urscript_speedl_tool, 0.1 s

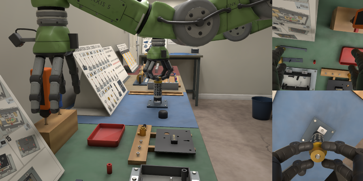R 95 193 1020, 0 100 0, 89 0 45, 13, tips 19 -15 131, 18 14 130, -18 14 131, -18 -15 130. L -169 129 497, 0 100 0, 4 0 100, 126, tips 18 74 147, 18 -74 147, -18 -74 147, -18 74 147. Base. Camera 306, 0 23 97, 100 1 0

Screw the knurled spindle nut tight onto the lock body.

speedl(in_tool([-0.003, 0.003, 0.003, 0.00, 0.01, -1.95]), a=5) # right
rq_move(241) # right
set_thumb([0.000, 0.030, 0.000]) # right
set_index([0.000, -0.025, 0.000]) # right
set_middle([0.000, -0.024, 0.000]) # right
set_ring([0.000, 0.025, 0.000]) # right
speedl(in_tool([0.000, 0.000, 0.000, 0.00, 0.00, 0.00]), a=5) # left
rq_move(0) # left
set_thumb([0.000, 0.000, 0.000]) # left
set_index([0.000, 0.000, 0.000]) # left
set_middle([0.000, 0.000, 0.000]) # left
set_ring([0.000, 0.000, 0.000]) # left
set_base([0.000, 0.000, 0.00])
